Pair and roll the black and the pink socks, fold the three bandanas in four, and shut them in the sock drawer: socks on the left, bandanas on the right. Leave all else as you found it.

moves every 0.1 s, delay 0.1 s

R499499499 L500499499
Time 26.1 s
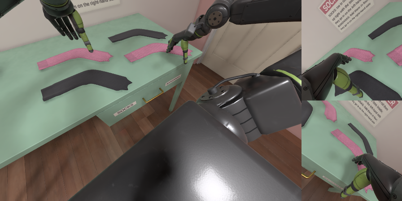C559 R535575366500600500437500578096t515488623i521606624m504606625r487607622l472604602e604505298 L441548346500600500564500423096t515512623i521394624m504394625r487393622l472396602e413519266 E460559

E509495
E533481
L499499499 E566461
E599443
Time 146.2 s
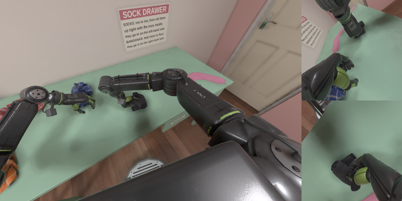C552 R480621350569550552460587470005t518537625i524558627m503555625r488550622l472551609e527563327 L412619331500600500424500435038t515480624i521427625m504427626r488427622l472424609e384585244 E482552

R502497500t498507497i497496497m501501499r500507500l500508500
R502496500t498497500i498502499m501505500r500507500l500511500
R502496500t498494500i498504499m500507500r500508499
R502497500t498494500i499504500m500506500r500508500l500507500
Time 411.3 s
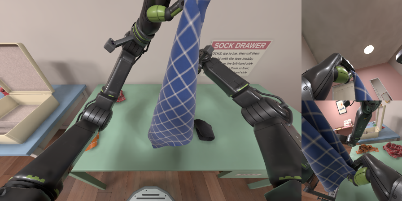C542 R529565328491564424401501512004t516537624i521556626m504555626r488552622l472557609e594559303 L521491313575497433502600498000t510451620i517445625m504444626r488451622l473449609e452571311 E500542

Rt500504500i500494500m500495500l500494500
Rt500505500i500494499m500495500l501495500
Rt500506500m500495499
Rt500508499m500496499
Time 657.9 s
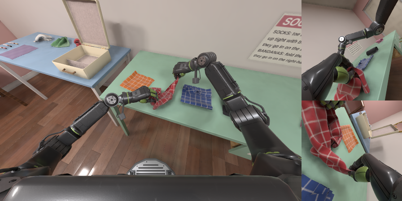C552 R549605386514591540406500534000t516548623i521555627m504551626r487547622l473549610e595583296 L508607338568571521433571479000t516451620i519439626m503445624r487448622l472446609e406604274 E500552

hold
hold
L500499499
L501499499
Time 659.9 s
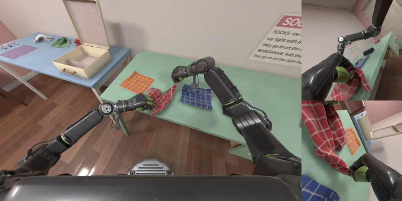C552 R546608378515591539406501535000t516548623i521555627m504551626r487547622l473549610e597586293 L504612328568571521433571479000t516451620i519439626m503445624r487448622l472446609e399604266 E500552

R500503497 L505512503
R500502498 L507509506
R500502499 L508506508
R500502500 L509504509500499501500
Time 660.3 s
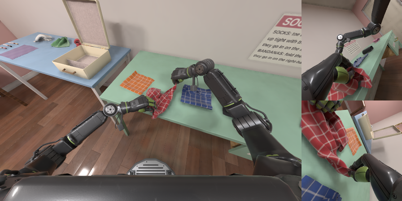C552 R546609378515591539406501535000t516548623i521555627m504551626r487547622l473549610e598587292 L506616330568571521433571479000t516451620i519439626m503445624r487448622l472446609e403607265 E500552

R500501500 L510503509
R500501501 L510502509
R500501501 L510501509
R501501501 L510500508
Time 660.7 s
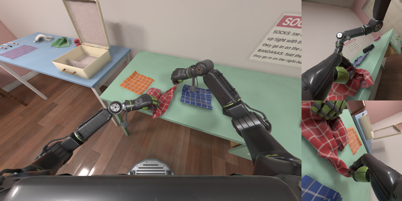C552 R546611378515591539406501535000t516548623i521555627m504551626r487547622l473549610e598588291 L511619335567571521432570479000t516451620i519439626m503445624r487448622l472446609e408608269 E500552

R501500501501500500500 L507500506
L505499504
L502499502
hold
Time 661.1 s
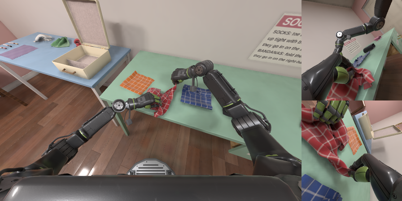C552 R546611379515590540406500535000t516548623i521555627m504551626r487547622l473549610e597588291 L514619337567571521432570479000t516451620i519439626m503445624r487448622l472446609e411609272 E500552

hold
Lt502483491i500520492m501505498
Lt502487494i501518494m501504499
L500498499t501493497i501514495m501502499r500498500l500498500
L500497499501501499500t499507502i501505498m500496501r500493500l500494500
L499497499t498517504i499499499m500492501r500493499l500493500
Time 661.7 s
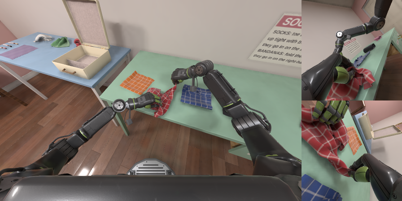C552 R546611379515590540406500535000t516548623i521555627m504551626r487547622l473549610e597588291 L514619337567571521432570479000t517451620i522439626m504445624r487447622l472445609e411609272 E500552

L498497499t498518504i499498499m500492501r500492500l500493500
L494497497t499519503i500492500m500491501r500491500l500493500
L488496495t500509501i500495500m500495500l500493500
L483496493t500506500i500494500m500495500r500493500l500492500
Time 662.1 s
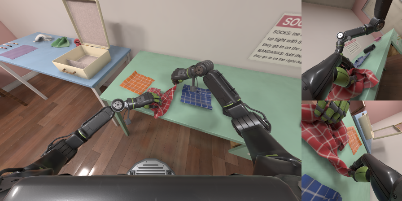C552 R546611379515590540406500535000t516548623i521555627m504551626r487547622l473549610e597588291 L512618337568570521433571480020t515471624i521436625m504435625r487436622l472436609e411609272 E500552

R499499499 L480495493500499500500t500503500i500495500m500496500r500495500l500493500
L479493493500497500500t500503500
L480491492500496500500t500504500i500496500m500496500r500496500l500496500
R500499499 L481490492500496500500i500498500
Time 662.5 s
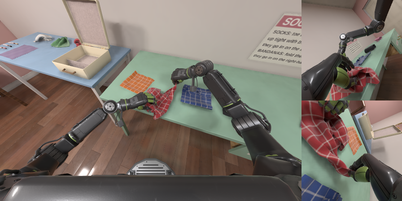C552 R546611379515590540406500535000t516548623i521555627m504551626r487547622l473549610e597588291 L503615334567570523433571478030t515475624i521430625m504431625r487430622l472428609e404607267 E500552

L482490493500496500500i500498500l500498500
L486491495500497500500m500499500
L492494496500498500500
L496497498
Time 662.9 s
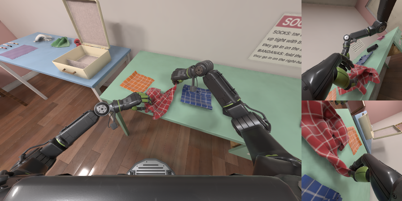C552 R546611379515590540406500535000t516548623i521555627m504551626r487547622l473549610e598588292 L497612332566571527434571474035t515478624i521428625m504428625r487428622l472426609e397604262 E500552

hold
hold
hold
R499494498501499500500 L499498499498499499500
R498487497502498499500 L497496499497497498500t500501500i500499500m500499500r500499500l500499500
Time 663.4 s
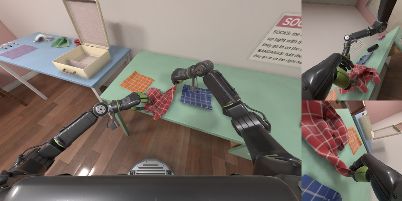C552 R546611379515590540406500535000t516548623i521555627m504551626r487547622l473549610e597588291 L496611332566571527434571474035t515478624i521428625m504428625r487428622l472426609e396603261 E500552

R497479496504497499500 L494494499495495497500
R495473495505496499500 L492492500493493497500m500499500l500498500e488489499
R495470495506495498500 L491492500492493497500t500501500
R494470495506495498500 L491492501492492496500t500501500i500499500m500499500r500499500
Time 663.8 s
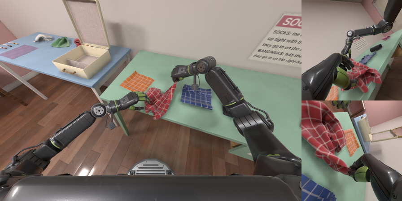C552 R545603378514588545405500531000t516548623i521555627m504551626r487547622l473549610e599586292 L494609332566570526439571464036t515479624i521427625m504427625r487427622l472425609e393600260 E500552

R494470495506495499500 L492492500491492496500
R495470495506495499500 L492492500491493497500t500501500m500499500
R495470495506495499500 L492491500492493497500t500501500
R495470495506495498500 L492492500492492496500t500502500i500499500m500499500r500499500l500499500
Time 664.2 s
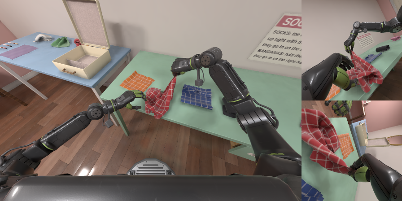C552 R542590376512583554403499523000t516548623i521555627m504551626r487547622l473549610e600582294 L490606333567570524448568448038t515479624i521426625m504426625r487426622l472424609e389596259 E500552

R495469495506495498500 L492491501491492496500t500501500
R495469495506495499500 L492491501491492496500
R495470495506495499500 L494492501492492497500
R494470495506494500500 L495492501492493497500
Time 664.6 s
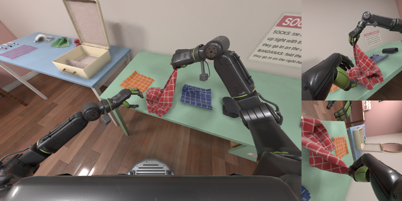C552 R540577375510577562401500516000t516548623i521555627m504551626r487547622l473549610e600577296 L486603333568569523459563434040t515481624i521425625m504425625r487425622l472423609e390599255 E500552

R494471495506494500500 L495492502492493496500
R494471496506494500500 L495492503492492496500
R493470496506494500500 L496491502492492497500
R493470496507494500500 L496491502492492497500
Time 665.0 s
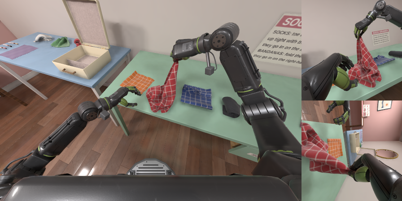C552 R537564374504571570400499507000t515548623i521555627m504551626r487547622l473549610e600573298 L484600335569568523470556422040t515481624i521425625m504425625r487425622l472423609e394604253 E500552

R494470495507494500500 L496491503492493497500
R494470495506494500500 L496492503492493497500
R494471496506494500500 L496491503492492497500
R494470497507494500500 L497491503492492496500
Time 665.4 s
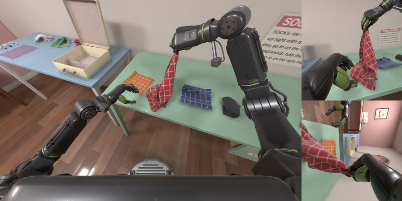C552 R534551372498564576400499498000t515548623i521555627m504551626r487547622l473549610e599568301 L482596336570568522482546413040t515481624i521425625m504425625r487425622l472423609e398608253 E500552

R494470496507494500500 L497492503493493496500
R495470496506495501500 L497492503493493497500
R495470496506495501500 L498492503492492497500
R495470496506495501500 L498492504491492497500
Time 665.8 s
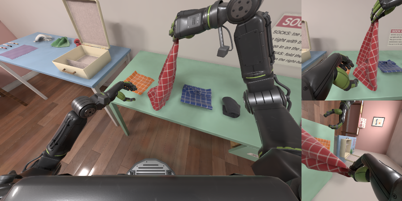C552 R531538371491557582401500489000t515548623i521555627m504551626r487547622l473549610e597562304 L481593338571567522495536407040t515481624i521425625m504425625r487425622l472423609e403610255 E500552

R496470497506495501500 L498492505492492497500
R497470497506495501500 L498492505492493496500
R497470496506496502500 L499493504492493496500
R497470496506496502500 L499493504492492497500
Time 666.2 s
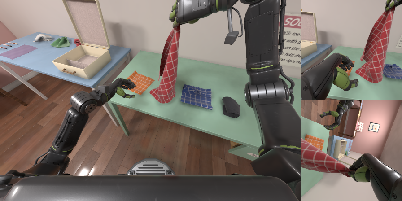C552 R529525371484549586402500481000t515548623i521555627m504551626r487547622l473549610e595557306 L480590341572566522508524403040t515481624i521425625m504425625r487425622l472423609e408612260 E500552

R497470497506495501500 L499493505492492497500
R497469497506495501500 L499493505491493497500
R497470497506496501500 L499493505491493497500
R497471497506496502500 L499493504492492496500
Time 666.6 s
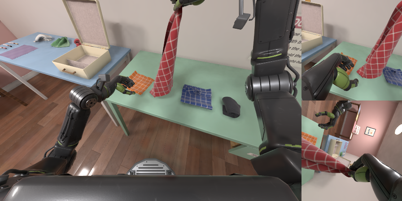C552 R527512370477541588403500475000t515548623i521555627m504551626r487547622l473549610e592550308 L479587343573565522520510403040t515481624i521425625m504425625r487425622l472423609e412612267 E500552

R497477497505497501500 L499494503494494497500
R498484497503498501500 L499496502496496499500
R499492498
R500497499501499500500
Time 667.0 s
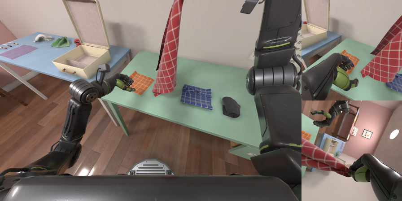C552 R526502369472535589405500470000t515548623i521555627m504551626r487547622l473549610e590545309 L479585345573564522529500404040t515481624i521425625m504425625r487425622l472423609e416611272 E500552

hold
hold
hold
hold
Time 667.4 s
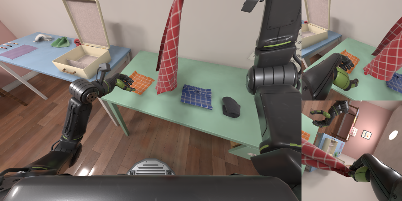C552 R526501369471534589405500469000t515548623i521555627m504551626r487547622l473549610e589545309 L479585345573564522530499404040t515481624i521425625m504425625r487425622l472423609e416611272 E500552

hold
hold
hold
hold
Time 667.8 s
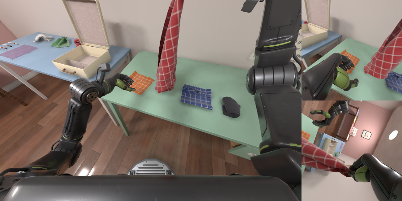C552 R526501369471534589405500469000t515548623i521555627m504551626r487547622l473549610e589545309 L479585345573564522530500404040t515481624i521425625m504425625r487425622l472423609e416611272 E500552

hold
hold
hold
hold
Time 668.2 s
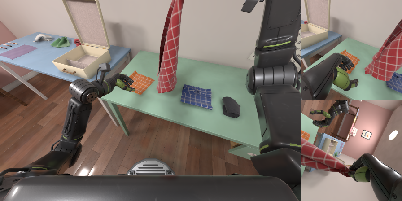C552 R526501369471534589405500469000t515548623i521555627m504551626r487547622l473549610e590545309 L479585345573564522530500404040t515481624i521425625m504425625r487425622l472423609e416611272 E500552

hold
hold
hold
hold
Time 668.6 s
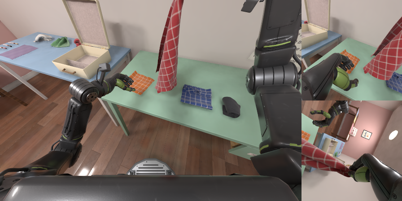C552 R526501369471534589405500469000t515548623i521555627m504551626r487547622l473549610e590545309 L479585345573564522530500404040t515481624i521425625m504425625r487425622l472423609e416611272 E500552

hold
hold
hold
hold
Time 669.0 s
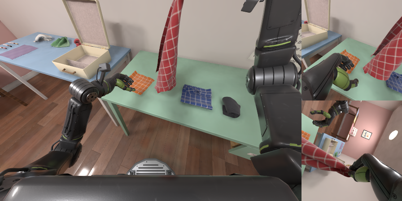C552 R526501369471534589405500469000t515548623i521555627m504551626r487547622l473549610e590545309 L479585345573564522530500404040t515481624i521425625m504425625r487425622l472423609e416611272 E500552

hold
hold
hold
hold
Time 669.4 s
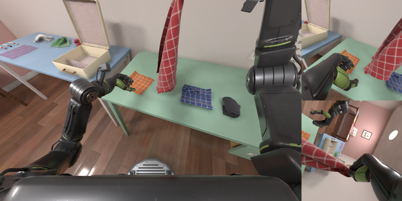C552 R526501369471534589405500469000t515548623i521555627m504551626r487547622l473549610e590545309 L479585345573564522530500404040t515481624i521425625m504425625r487425622l472423609e416611272 E500552

hold
hold
hold
hold
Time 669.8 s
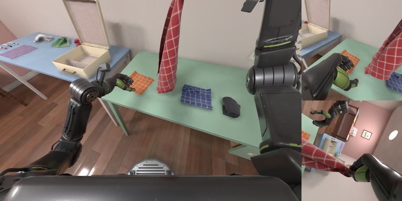C552 R526501369471534589405500469000t515548623i521555627m504551626r487547622l473549610e590545309 L479585345573564522530500404040t515481624i521425625m504425625r487425622l472423609e416611272 E500552

hold
hold
hold
hold
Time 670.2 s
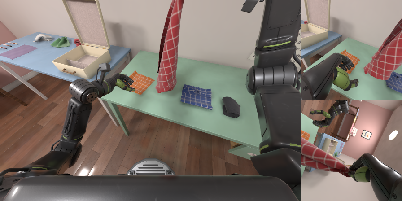C552 R526501369471534589405500469000t515548623i521555627m504551626r487547622l473549610e589545309 L479585345573564522529500404040t515481624i521425625m504425625r487425622l472423609e416611272 E500552

hold
hold
hold
hold
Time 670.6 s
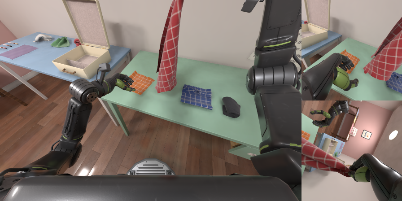C552 R526501369471534589405500469000t515548623i521555627m504551626r487547622l473549610e590545309 L479585345573564522529500404040t515481624i521425625m504425625r487425622l472423609e416611272 E500552

hold
hold
hold
hold
R499498498500501500500 L502498502
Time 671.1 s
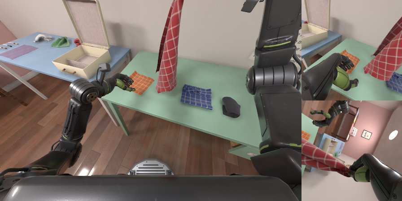C552 R526501369471534589405500469000t515548623i521555627m504551626r487547622l473549610e590545309 L479585345573564522529500404040t515481624i521425625m504425625r487425622l472423609e416611272 E500552

R499498497500503500500 L503498505t500499500m500501500
R498497496500506500500 L505497508t501500500i500501500
R498496496500507500500 L507497511t500499500i500500501r500501500l500501500
R497496495500508500500 L508497513500501500500i500501500
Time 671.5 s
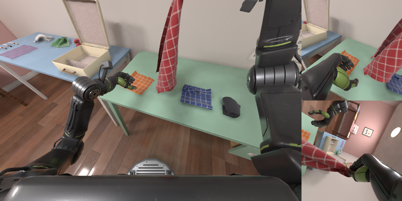C552 R525501368477534591403500475000t515548623i521555627m504551626r487547622l473549610e590544309 L480585348573564522529499404039t515480624i521426625m504426625r487425622l472423609e417611274 E500552

R497496496500508500500 L507497513
R497496496500508500500 L507496513
R497496495500508500500 L507496513501500499500t500499500i500501500r500501500
R496496495500508500500 L507496513t501495500i500503500m500502500
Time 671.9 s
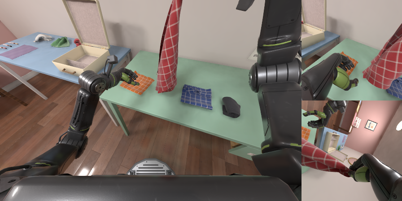C552 R524500367488535593401500487000t515548623i521555627m504551626r487547622l473549610e589542309 L484584354574564521528499404038t515480624i521426625m504426625r487426622l472424609e420609279 E500552

R496495495501508500500 L507497513t501500500i500499500m500501500r500501500l500501500
R497496496501508500500 L508496513t500496500i500502500m500502500
R497497496500508500500 L508497512500501500500t500501500i500501500r500501500l500501500
R497496496500508500500 L509496512i500501500
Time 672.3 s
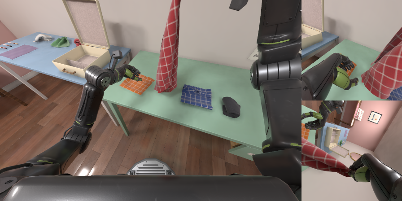C552 R524498366500534594400500500000t515548623i521555627m504551626r487547622l473549610e589539309 L487583360574564521528500404034t515477624i521428625m504428625r487427622l472425609e424607284 E500552

R497496496500508500500 L509496511r500501500l501501500
R498498497500508500500 L509496511
R498498498500508500500 L509497510t500499500r500501500l500502500
R499497498500508500500 L509497510t500495499i500503499m500502499l500501500
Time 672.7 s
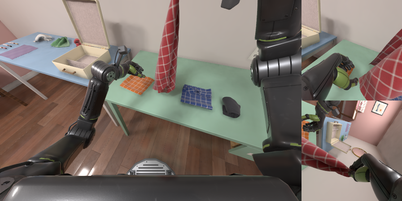C552 R523498365511535593401500512000t515548623i521556627m504551626r487547622l473549610e587536310 L491582366574564521527499404034t515478624i521428625m504429625r487428622l473426609e428605288 E500552

R498498497500508500500 L510497510t499500500i500500501m500501500r500501500l500501500
R498498497500508500500 L510496510t500496500i500502500m500501500
R498497498501508500500 L510496510t500502500i500499500m500499500r500501500l500501500
R498498498501508499500 L510496510t500501500i500501499m500501500e501491510
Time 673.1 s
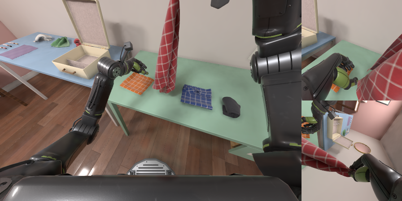C552 R523497365522535591403500524000t516548623i521556627m504551626r487547622l473549610e584533310 L496581371574564521527500404030t515475624i521430626m504430625r487429622l473427609e432603292 E500552

R498498498500508500500e495491500 L510497509e495488510
R499498498500507500500 L506497507i500501500e497491507
R499498498500504500500 L504497504
hold
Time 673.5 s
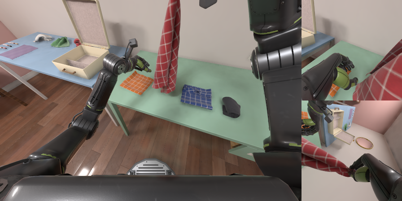C552 R523497364532534588406500534000t516549623i521556627m504551626r487547622l473549610e582530310 L499580375574564521527500404031t515476624i521430625m504430625r487430621l472427609e432599295 E500552

hold
hold
L500499499
hold
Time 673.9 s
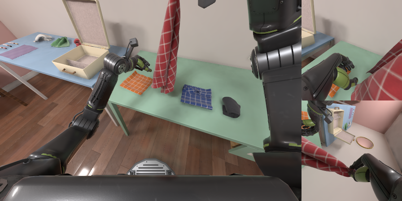C552 R522497364532535588406500534000t516549623i521556627m504551626r487547622l473549610e582529310 L500580375574564521527500404031t515476624i521431625m504431625r487430621l472427609e432598296 E500552

hold
hold
hold
hold
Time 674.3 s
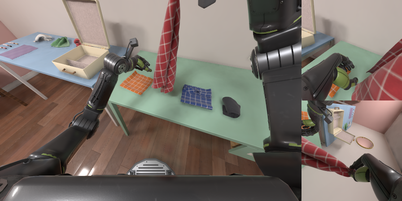C552 R522497364532535588406500534000t516549623i521556627m504551626r487547622l473549610e582529310 L500580375574564521527500404031t515476624i521431625m504431625r487430621l472427609e432598296 E500552

hold
hold
hold
hold
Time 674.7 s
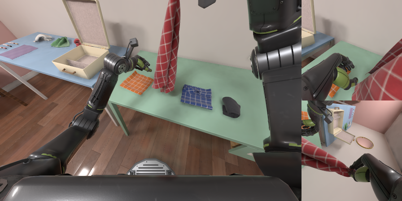C552 R522497364532535588406500534000t516549623i521556627m504551626r487547622l473549610e582529310 L500580375574564521527500404031t515476624i521431625m504431625r487430621l472427609e432598296 E500552

hold
hold
hold
hold
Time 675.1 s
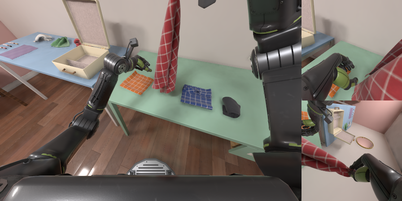C552 R522497364532535588406500534000t516549623i521556627m504551626r487547622l473549610e582529310 L500580375574564521527500404031t515476624i521431625m504431625r487430621l472427609e432598296 E500552

hold
L503499499501501500500t500498500l500501500
L506499500501502500500t501494499i500502500m500502500r500501500
L510499500500504501500t500498500i500501500m500501500
L514498501500506501500t500493499i500503500m500502500r500501500l500501500e501491508
L516497501500507500500t500500501i500500501m500501500r500501500e500489509
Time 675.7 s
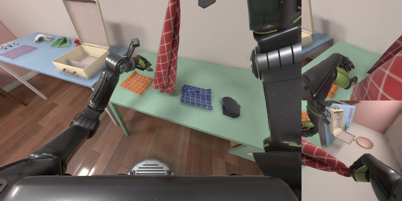C552 R522497364532535588406500534000t516549623i521556627m504551626r487547622l473549610e582529310 L502580375574564519524500403026t515473624i521432625m504432625r487430621l472428609e433598297 E500552

L514497501500506500500t500496500i500502500m500502500l500501500e499489508
L511498501500504500500t500504501i500499500m500499500e500492506
L507499500500503500500m500499500
L504498499
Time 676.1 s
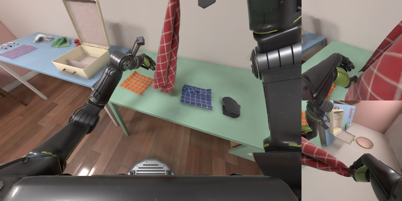C552 R522497364532535588406500534000t516549623i521556627m504551626r487547622l473549610e582529310 L508579376575564513516500401023t515471624i521433625m504433625r487431621l472429609e433594300 E500552

R500498498 L501498499
hold
hold
hold
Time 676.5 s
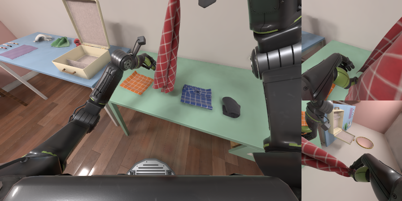C552 R522496364532535588406500534000t516549623i521556627m504551626r487547622l473549610e582529310 L510579376576564511514500401027t515474624i521432625m504432625r487431621l472429609e433593300 E500552

hold
hold
hold
hold
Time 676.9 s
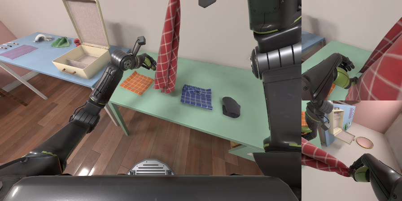C552 R523496364532535588406500534000t516549623i521556627m504551626r487547622l473549610e582529310 L509579376576564511514500401027t515474624i521432625m504432625r487431621l472429609e433593300 E500552

hold
L501499500500501500500
L503499501500503500500
L505499502500505500500e499493505
L506499504500507500500t500498500r500504500l500504500e497490507
